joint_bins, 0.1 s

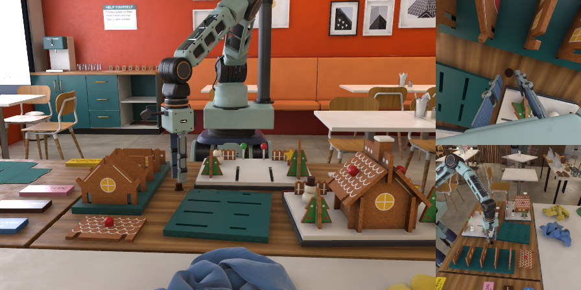R joints -13 49 -41 93 39 52 19, 551 -134 51, 0 0 -100, -87 -49 -1, 36. Torso joints 352. Base. Camera 1571 31 382, -97 -5 -24, -5 100 -1

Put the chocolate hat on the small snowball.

130 131 130 128 130 125 127 67 128 128 128 128
